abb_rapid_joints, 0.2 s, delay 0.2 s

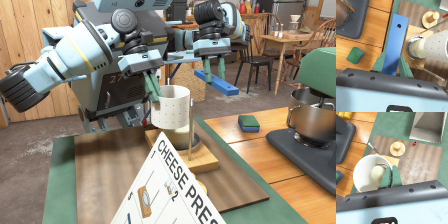R joints 115 41 -58 117 -114 102 58, 550 -182 226, 57 6 -82, 12 -99 1, 5. L joints 127 25 -70 103 82 -99 -124, 535 67 226, 35 -12 -93, -34 -94 0, 37. Torso joints 355. Base. Camera 1060 -555 476, -71 57 -42, 63 78 0
T_ROB_R: MoveAbsJ [114.6,41.1,-57.7,116.9,-114.1,101.8,58.2], vmax, fine, tool0;
T_ROB_R: g_MoveTo 5.4;
T_ROB_L: MoveAbsJ [126.7,25.3,-70.3,102.6,81.5,-98.8,-124.5], vmax, fine, tool0;
T_ROB_L: g_MoveTo 37.2;
Set_torso [354.5];
Set_base [0.0,0.0,0.0];

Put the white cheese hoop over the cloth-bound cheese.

T_ROB_R: MoveAbsJ [114.7,36.6,-60.6,117.0,-116.3,101.9,62.6], vmax, fine, tool0;
T_ROB_R: g_MoveTo 0.4;
T_ROB_L: MoveAbsJ [126.7,25.3,-70.2,102.6,81.6,-98.9,-124.5], vmax, fine, tool0;
T_ROB_L: g_MoveTo 27.3;
Set_base [-0.1,0.0,0.0];
